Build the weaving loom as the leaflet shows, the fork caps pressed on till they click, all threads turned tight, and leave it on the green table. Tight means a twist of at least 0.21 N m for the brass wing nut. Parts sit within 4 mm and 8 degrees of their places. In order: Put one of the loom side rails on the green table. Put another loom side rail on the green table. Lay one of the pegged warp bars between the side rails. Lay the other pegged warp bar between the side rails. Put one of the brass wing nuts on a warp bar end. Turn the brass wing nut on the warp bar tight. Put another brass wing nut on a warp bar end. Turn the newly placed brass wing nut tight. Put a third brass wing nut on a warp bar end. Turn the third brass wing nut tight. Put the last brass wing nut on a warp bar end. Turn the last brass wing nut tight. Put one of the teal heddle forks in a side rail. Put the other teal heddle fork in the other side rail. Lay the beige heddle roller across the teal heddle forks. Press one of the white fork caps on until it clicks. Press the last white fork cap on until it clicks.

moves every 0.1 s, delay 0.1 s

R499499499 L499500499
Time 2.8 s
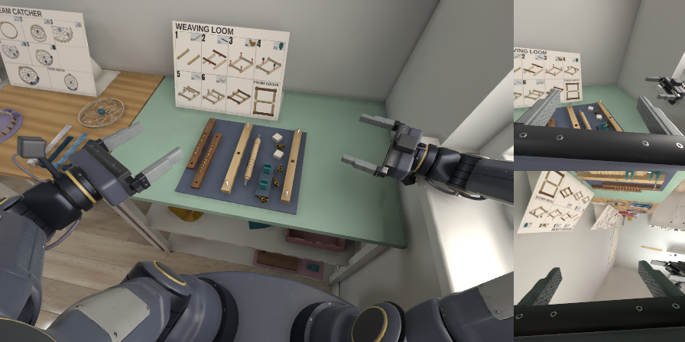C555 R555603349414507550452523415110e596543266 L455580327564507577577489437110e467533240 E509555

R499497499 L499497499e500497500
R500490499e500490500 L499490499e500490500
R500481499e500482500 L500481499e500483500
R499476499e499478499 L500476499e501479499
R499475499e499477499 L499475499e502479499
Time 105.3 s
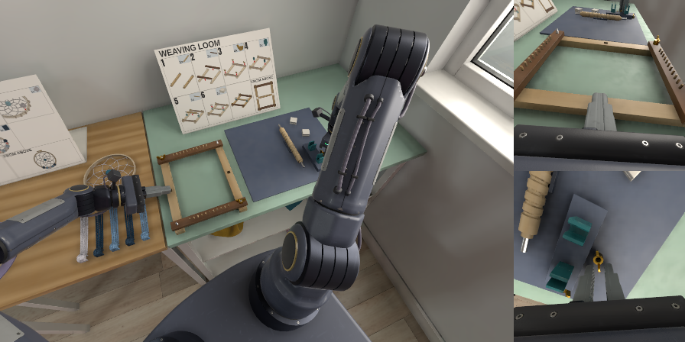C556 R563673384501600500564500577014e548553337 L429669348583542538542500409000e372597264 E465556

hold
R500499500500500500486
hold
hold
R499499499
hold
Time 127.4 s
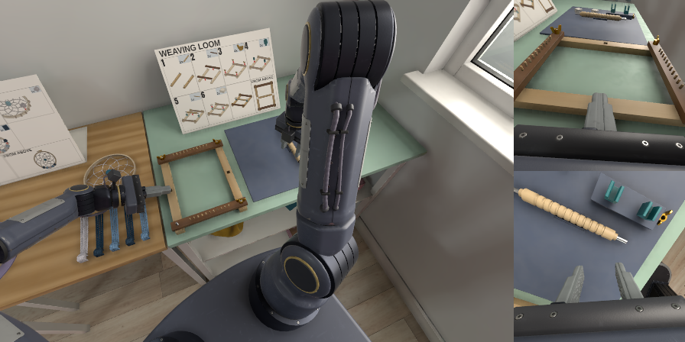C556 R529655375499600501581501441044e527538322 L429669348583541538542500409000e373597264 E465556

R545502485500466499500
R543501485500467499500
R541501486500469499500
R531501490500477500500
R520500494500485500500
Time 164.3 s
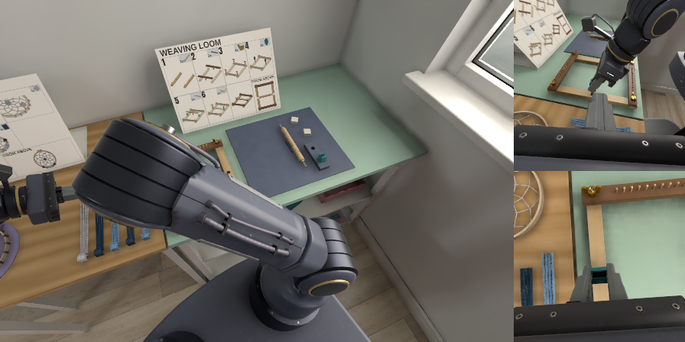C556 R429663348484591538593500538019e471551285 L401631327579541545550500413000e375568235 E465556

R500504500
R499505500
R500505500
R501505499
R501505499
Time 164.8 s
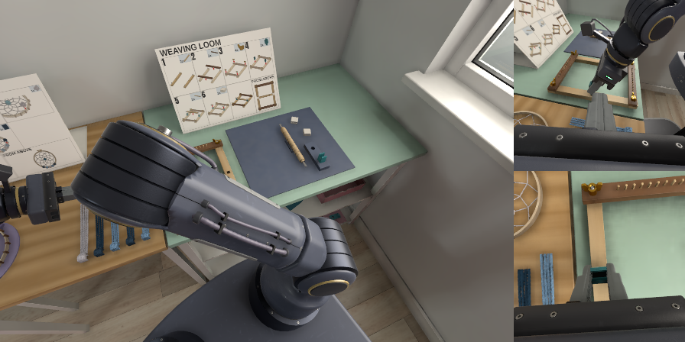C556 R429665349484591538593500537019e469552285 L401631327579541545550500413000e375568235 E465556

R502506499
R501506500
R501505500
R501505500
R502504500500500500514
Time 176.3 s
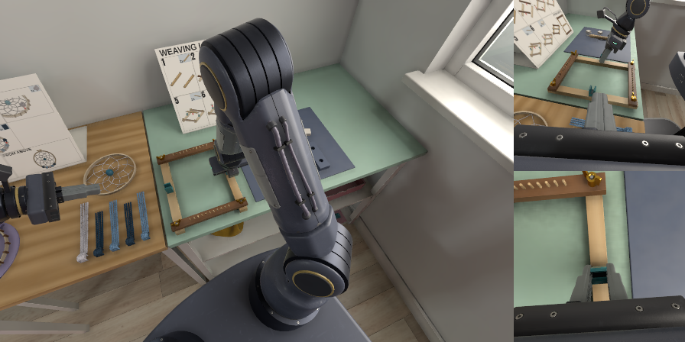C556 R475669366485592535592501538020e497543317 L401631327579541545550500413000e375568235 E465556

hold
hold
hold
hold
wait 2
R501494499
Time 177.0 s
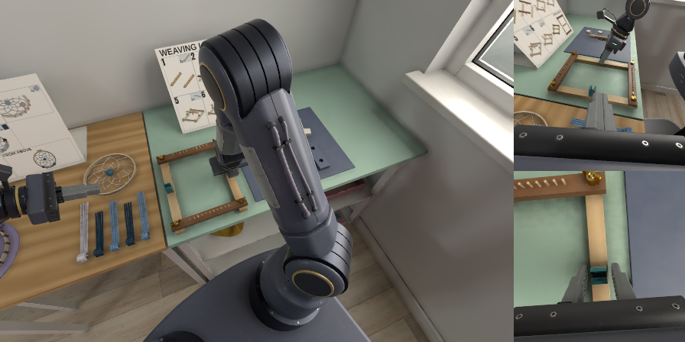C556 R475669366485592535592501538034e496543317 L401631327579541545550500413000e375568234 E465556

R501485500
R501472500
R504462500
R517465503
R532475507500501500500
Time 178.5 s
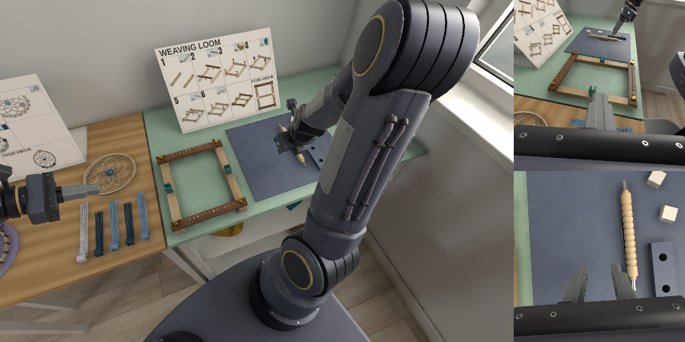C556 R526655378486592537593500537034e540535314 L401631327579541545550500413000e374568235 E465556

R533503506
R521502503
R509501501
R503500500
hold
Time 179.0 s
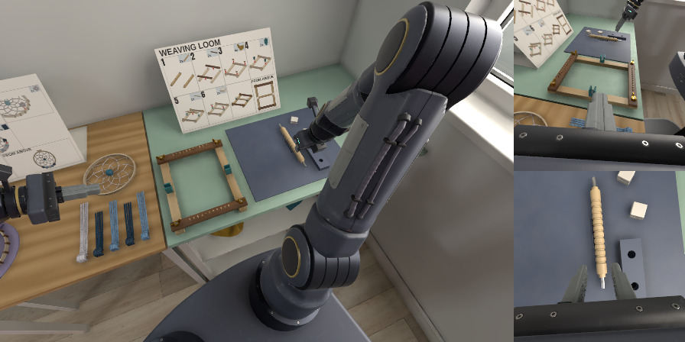C556 R538656381486592537593500536034e548538315 L401631327579541545550500413000e374568235 E465556

R501499499
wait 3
R500500499
hold
hold
R500499499
hold
R500502500
R500507503
R499514506501500500500
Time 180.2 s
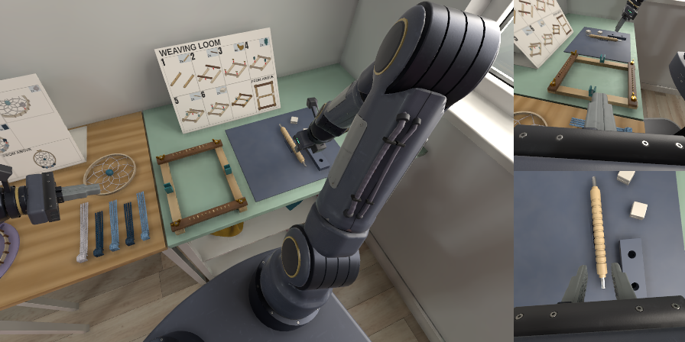C556 R538658381486592537593500536034e548538316 L401631327579541545550500413000e374568235 E465556

R498520509
R498524510
R497524509
R497520508
R498515506
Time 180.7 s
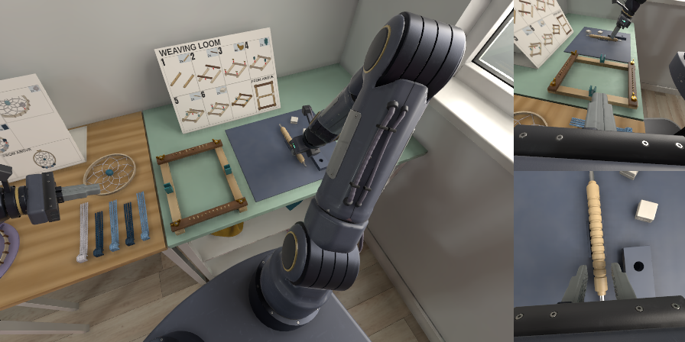C556 R536669386486592537593500536034e550546328 L401631327579541545550500413000e374568234 E465556

R499509503
hold
R500500499
hold
R500500499500500501467
hold
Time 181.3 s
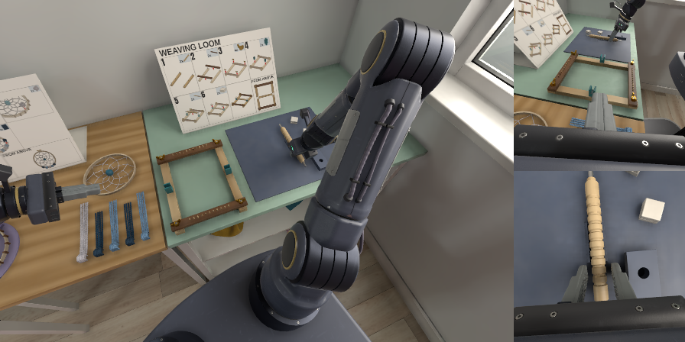C556 R536672387486592537593500536034e551548331 L401631327579541545550500413000e374568234 E465556

hold
hold
hold
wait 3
R500491499
R500481499
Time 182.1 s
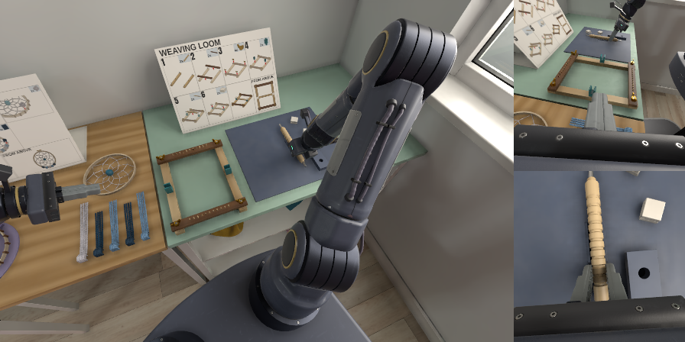C556 R536672387485592537593501536019e552549330 L401631327579541545550500413000e374568234 E465556

R499467499500499499500
R496458498500497499500
R481461493498489498500e480479473
R465473486496479496500e482486482
R453487483496472495500
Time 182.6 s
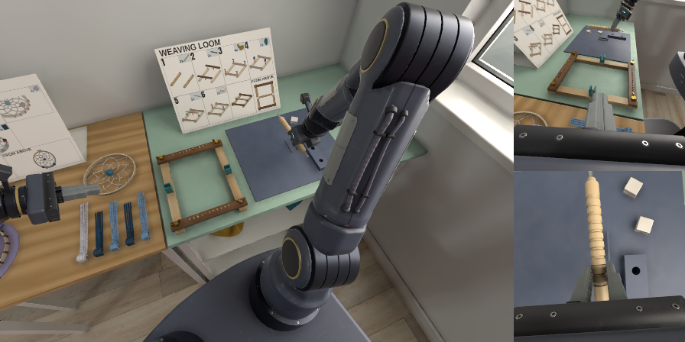C556 R532656386484592535590499543019e544539319 L401631327579541545550500413000e374568235 E465556

R449496481496469496500
R447500479496468497500
R448500479496468498500
R448499480497467500500
R449499481498468501500
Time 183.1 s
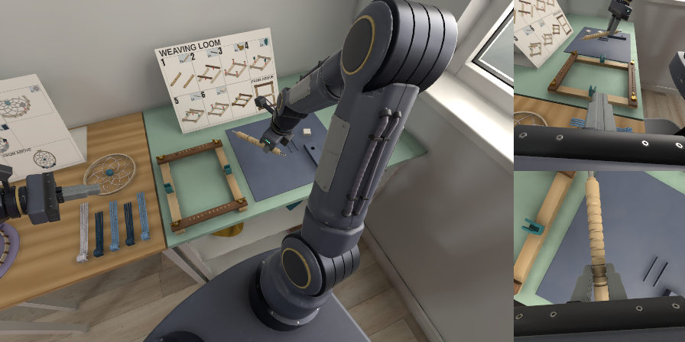C556 R503653375476596514548499588019e537538320 L401631327579541545550500413000e374569235 E465556

R448499480498468503500
R447500479498468504500
R448500480499468505500
R450500481500469507500
R457506483500473507500
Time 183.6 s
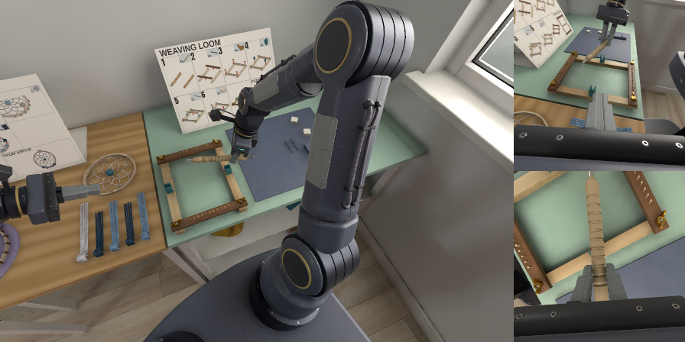C556 R477653366468595496495503600019e532541326 L401631327579541545550500413000e374568234 E465556

R465514486500479506500
R478517491500487505500
R492516496
R500509499
R501502500501500500500
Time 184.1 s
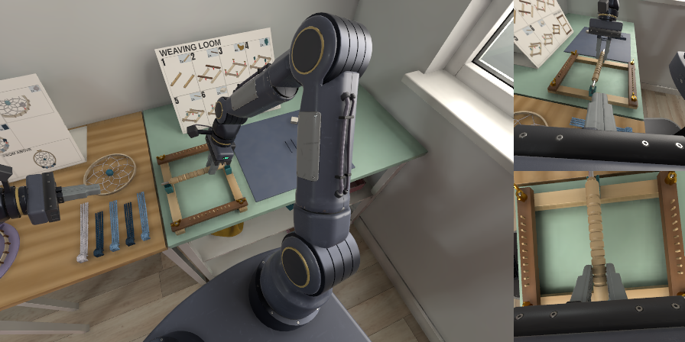C556 R462660360463592484463501593019e526549336 L401631327579541545550500413000e375568234 E465556

hold
hold
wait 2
R501501499
R500503499499501501500
R500505500
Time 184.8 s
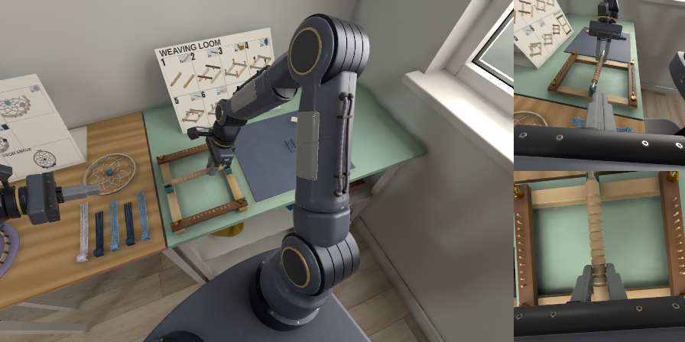C556 R462661360463592485463501593019e526550337 L401631327579541545550500413000e374568234 E465556

R500505500
R500505499
R501504499
R501504499
R501505499
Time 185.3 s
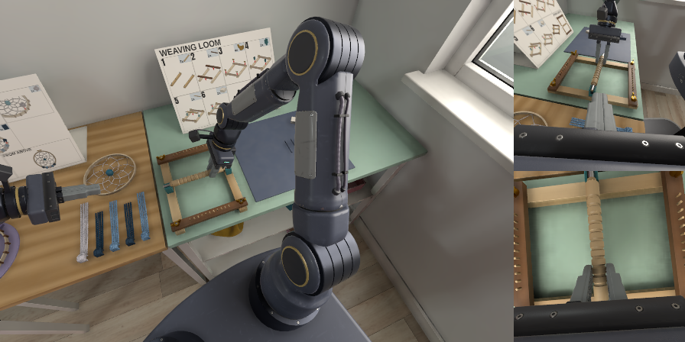C556 R462664360462591484464501593019e525551338 L401631327579541545550500413000e375568234 E465556

R500505500
R500505500
R501505499500500500514
R501504499
hold
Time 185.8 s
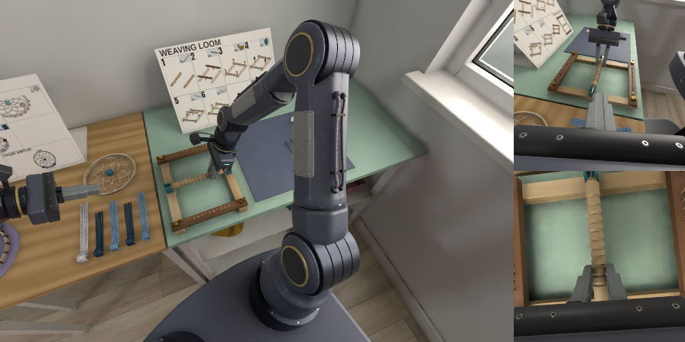C556 R462667360463591484464501593019e525553340 L401631327579541545550500413000e375568234 E465556

hold
hold
hold
hold
hold
R501492499e498495495
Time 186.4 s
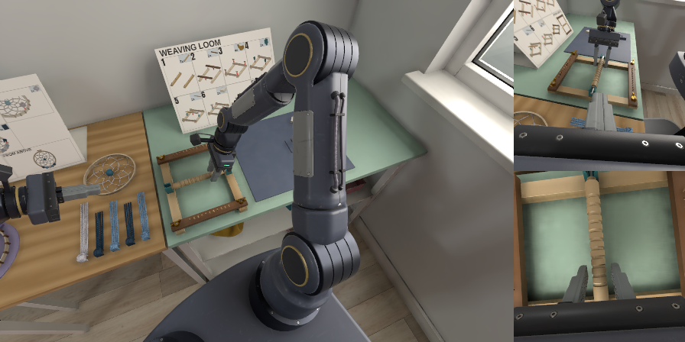C556 R462668360463591484464501593033e524553341 L401631327579541545550500413000e374568234 E465556

R501483500
R502469501
R507461504500501500508
R519468514501504500500
R532482525501507500500
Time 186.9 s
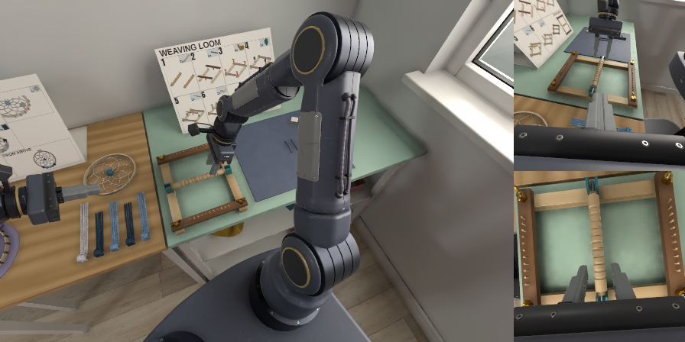C556 R463656361462591485464501593033e527547334 L401631327579541545550500413000e375568234 E465556

R540494532500508500500
R543500534500509500500
R542503533500509499500
R541502533500508499500
R542502533500508500500
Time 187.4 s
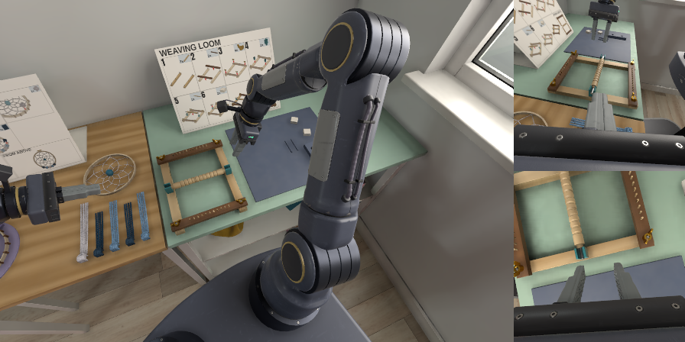C556 R485652379461592492480501598041e538547333 L401631327579541545550500413000e374569234 E465556

R542503533501509500500
R543503534501509500500
R542502534500509500500
R542502533500509501500e507513512
R542502533501509501500
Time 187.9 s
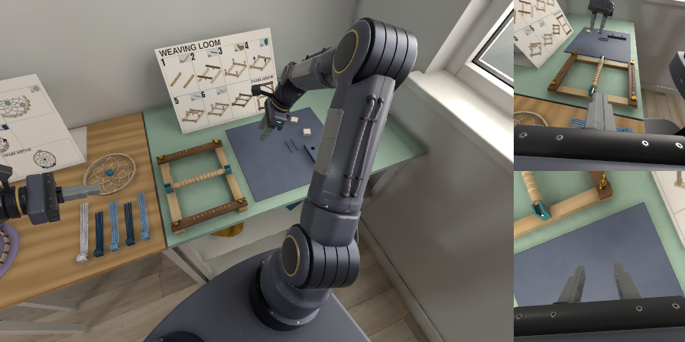C556 R505654396460592497494500600041e543551337 L401631327579541545550500413000e374569234 E465556

R542503533501509500500
R543503534501509500500
R542502534500509501500
R541502533500508501500
R540502532501508501500
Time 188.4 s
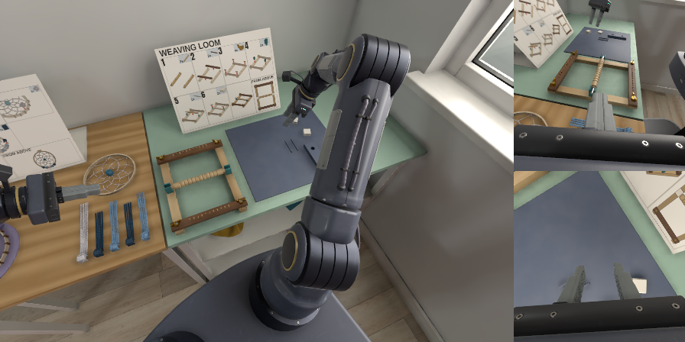C556 R530655416459591505512500599041e550564346 L401631327579541545550500413000e374568234 E465556

R535502528501508501500
R527501521501506501500
R517500513500504501500
R508499506
hold
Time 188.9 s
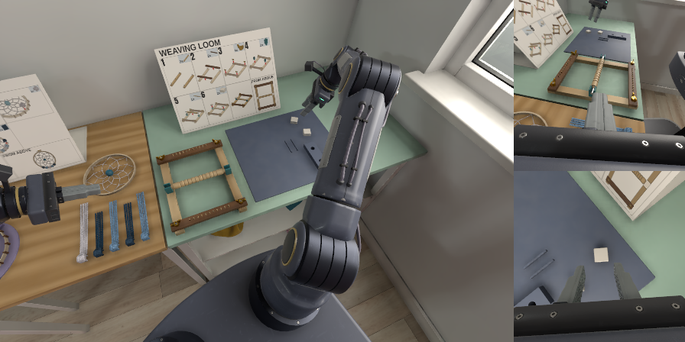C556 R544657428458590509523501597041e554574351 L401631326579541545550500413000e374568234 E465556

hold
hold
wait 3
R499498498
hold
hold
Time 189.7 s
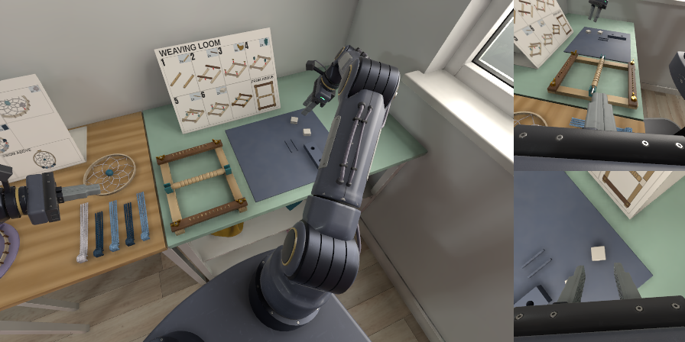C556 R544656428458590510523500597041e554574351 L401631327579541545550500413000e374569234 E465556

hold
R498504500501499500500
R495510500
R491518501500499499500
R489522501500499499500
R488524501
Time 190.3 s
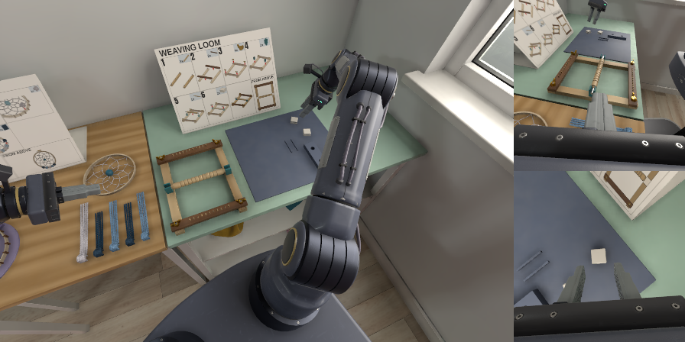C556 R542661428458590510522500598041e553576352 L401631327579541545550500413000e374569234 E465556

R489522501
R492517501
R494512500
R497506500
hold
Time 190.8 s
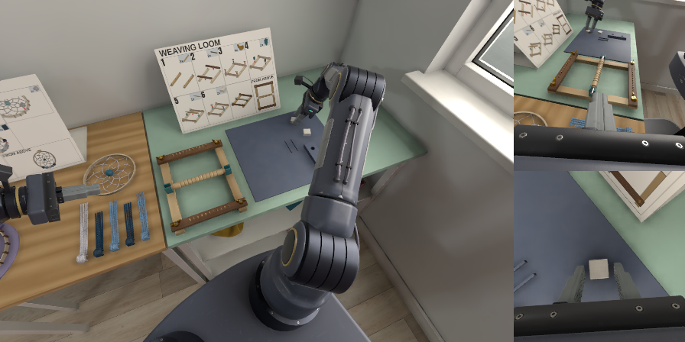C556 R537672429459591509521500598041e551581355 L401631326579541545550500413000e374568234 E465556

hold
R500498499500500500460
hold
R500499499
hold
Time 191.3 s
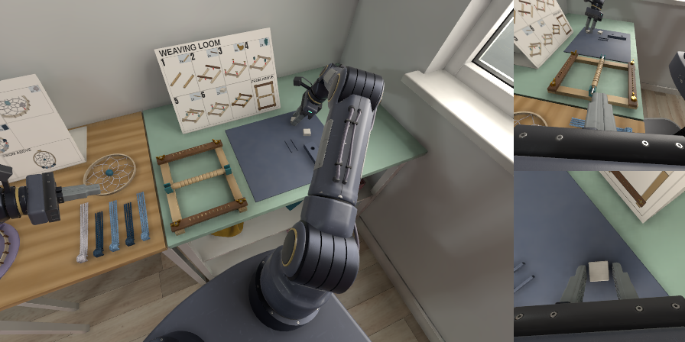C556 R537672429459591509521500598027e551582355 L401631327579541545550500413000e374568234 E465556

hold
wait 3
R500492499
R500483499
R500468498
R497459496500499500500
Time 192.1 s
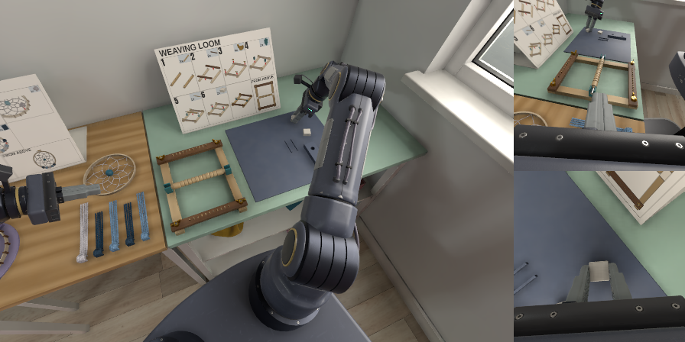C556 R537669429459591509521500598026e551580355 L401631326579541545550500413000e374569234 E465556

R486461488500497500500
R472472478500495500500
R463484471500494499500
R458493467500494499500
R458499466500493499500e485478487
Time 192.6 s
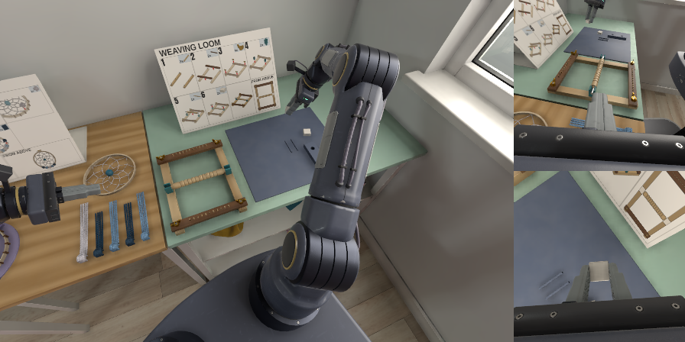C556 R526653421459591507515499599026e548564347 L401631327579541545550500413000e374569234 E465556

R457499466500493500500e485481488
R458499467500493500500
R457499466499493500500
R457499466499493500500
R458499467500493500500
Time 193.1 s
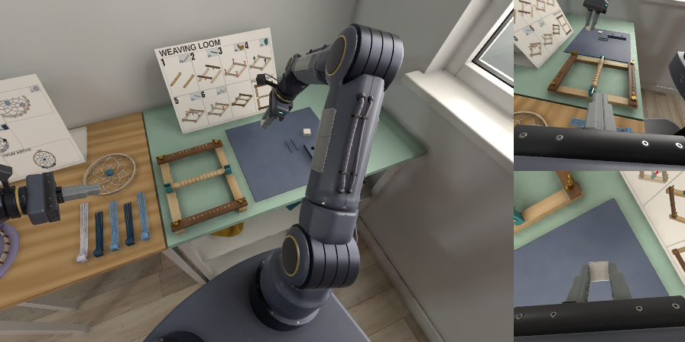C556 R503653403459591502503499600026e541554340 L401631327579541545550500413000e374568234 E465556

R457499466500493500500
R458499467500493500500
R457499466500493500500
R458499466500493500500
R458499467500493500500
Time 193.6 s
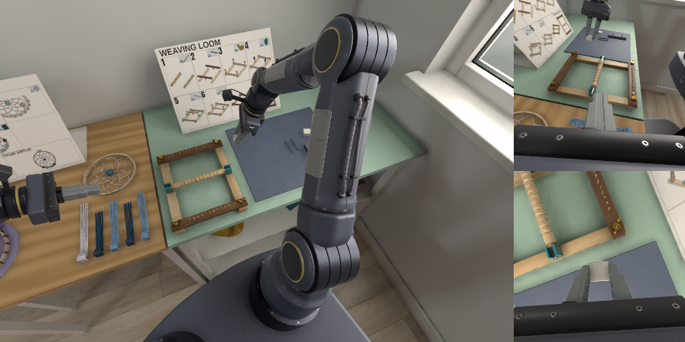C556 R478653384460591496488499599026e533548335 L401631327579541545550500413000e374568234 E465556

R457499466500493500500
R458499467500494501500
R458499467499494501500e476498497
R459499467499493501500
R457500466500493501500
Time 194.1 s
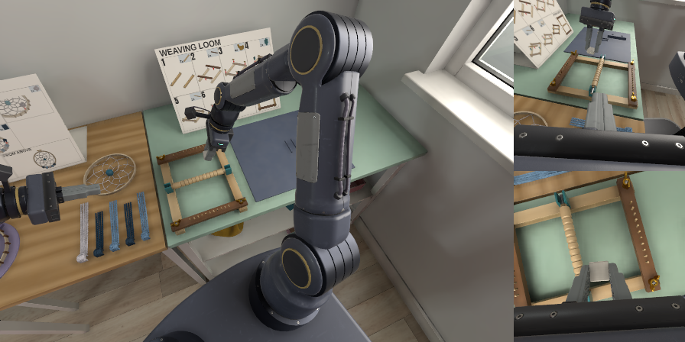C556 R455653366460591490476500597026e521547333 L401631327579541545550500413000e374568234 E465556

R458500467500493501500
R458500466500493501500
R462504470500494501500
R468509474500495501500
R480513483
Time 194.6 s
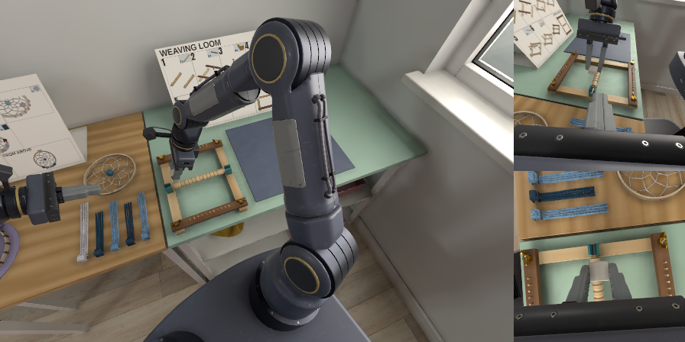C556 R435654351460591486465500594026e510548332 L401631327579541545550500413000e375569235 E465556

R492513493500499500500
R499508498
R501502500
hold
hold
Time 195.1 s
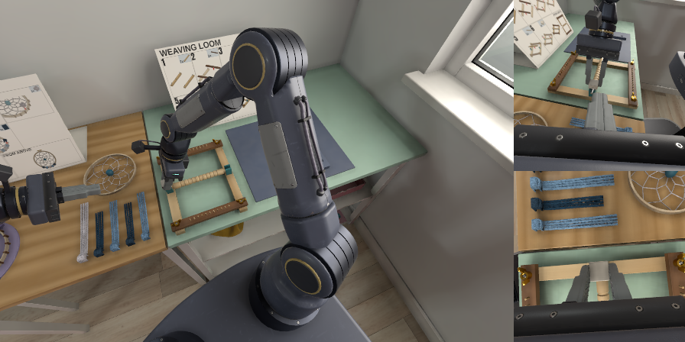C556 R429659346461591484463500593026e504551334 L401631327579541545550500413000e375568234 E465556

hold
hold
hold
R502500500
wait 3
R501500500499500503500
R501500500498500505500
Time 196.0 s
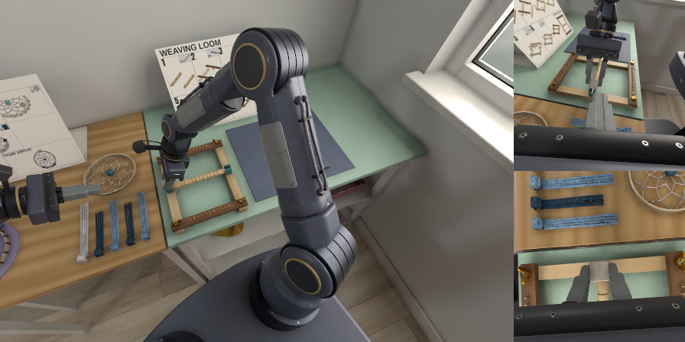C556 R429659347460590484463500593026e505552334 L401631327579541545550500413000e375569234 E465556

R501502501497500508500
R501502501496500511500
R501503501497500509500
R501503501498501506500
R499502499
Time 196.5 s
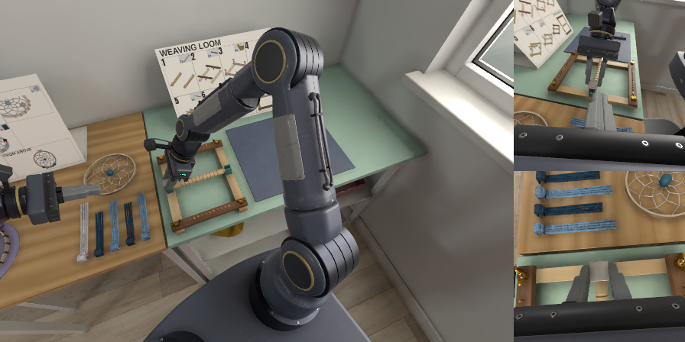C556 R429661347449583480463499593026e512556341 L401631327579541545550500413000e374569234 E465556

R498500498500500500500
R498500498502499495500
R499500499503500491500
R500500499504500490500
R500501500504500490500
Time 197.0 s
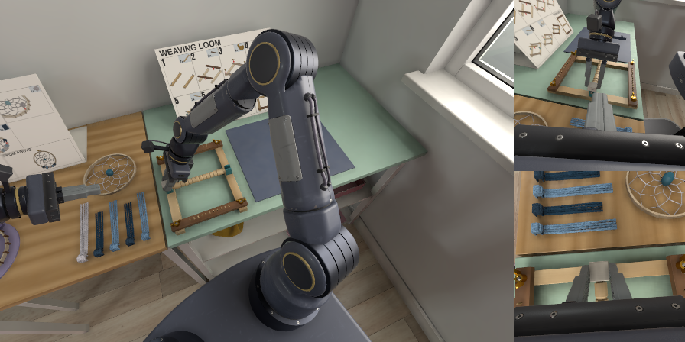C556 R428661347454587482463500593026e507554338 L401631327579541545550500413000e375569234 E465556

R501501500503500493500
R502500500
hold
hold
hold
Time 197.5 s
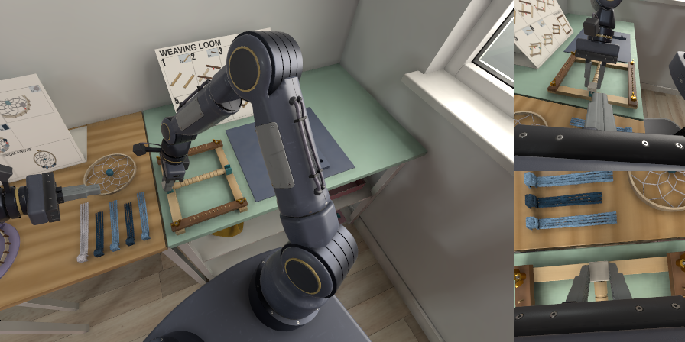C556 R429662347461591485463500593026e503553335 L401631327579541545550500413000e375569234 E465556

R501501499
R501503500
R501505500
R501505500
R501507499
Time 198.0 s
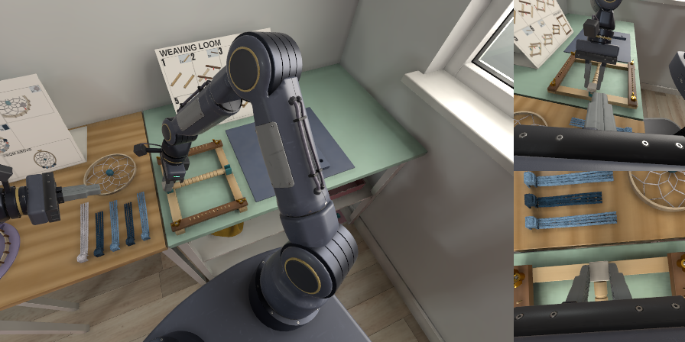C556 R428663347461591485463500593026e503553335 L401631327579541545550500413000e374569235 E465556

R501509499
hold
hold
R501504500500500500500
R501500499500500500514
hold
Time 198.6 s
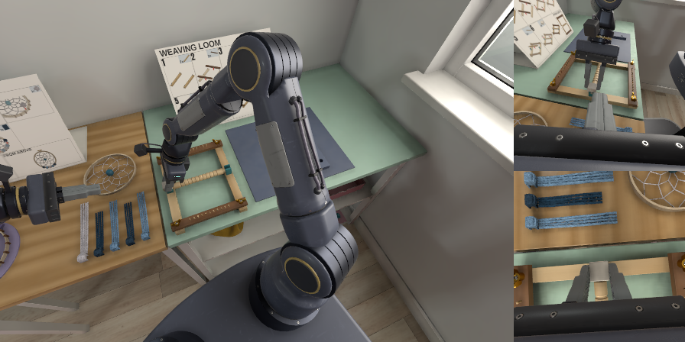C556 R428663347460590484463500593026e503554336 L401631327579541545550499413000e374569235 E465556

hold
hold
hold
hold
R501497500
